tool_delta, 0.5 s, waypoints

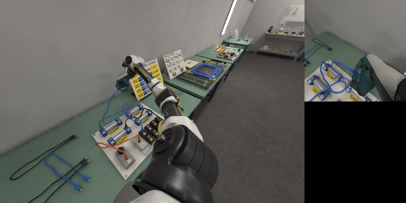R -204 421 588, -8 87 -49, -90 15 42, 2, tips 18 35 106, 19 57 108, 6 45 62, -10 44 55, -22 42 50. Base. Head -64 40. Camera 662, 1 65 76, 100 -1 0

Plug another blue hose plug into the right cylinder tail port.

R495495498500501500499t501509496i502490493m500501500r500499501l500500500 B460448511
